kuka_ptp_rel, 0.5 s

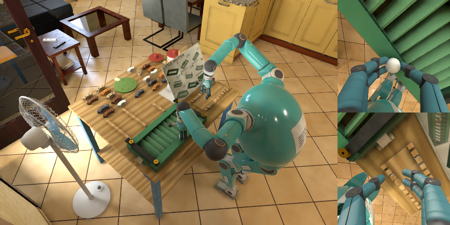R joints 149 36 -91 101 119 -78 126, 395 68 126, 0 0 -100, 82 -57 0, 37, tips 0 -28 146, 12 26 147, -12 26 147. L joints 105 129 -72 133 -69 83 -10, 322 413 84, -1 0 -100, 78 -63 -1, 23, tips 0 21 145, 12 -19 147, -12 -20 146. Torso joints 338. Base. Camera -121 1034 1122, 44 -51 -74, -75 -66 0

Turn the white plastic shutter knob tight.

R: PTP_REL {A1 -0.10, A2 -0.13, A3 -0.06, A4 -0.05, A5 -0.06, A6 0.08, A7 0.02}
R: GRIP(37.4)
L: PTP_REL {A1 3.16, A2 0.35, A3 -3.18, A4 0.47, A5 -0.87, A6 0.27, A7 -58.57}
L: GRIP(8.2)
L: SET_thumb({thumb_x 0.0, thumb_y 2.8, thumb_z 1.3})
L: SET_index({index_x 0.0, index_y -1.2, index_z 0.1})
L: SET_middle({middle_x 0.0, middle_y -1.4, middle_z 0.0})
SET_torso({t1 0.9})
